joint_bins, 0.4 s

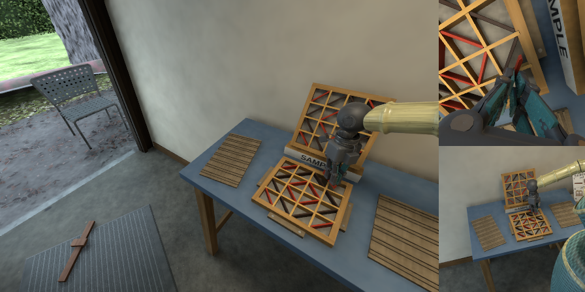R joints 132 51 39 114 109 73 29, 672 -360 70, -11 -3 -99, 31 -95 -1, 5. Torso joints 592. Base. Camera 172 -47 608, 76 13 -64, 14 -99 -4

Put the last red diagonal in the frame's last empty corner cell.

133 141 121 132 123 129 132 0 128 128 128 128
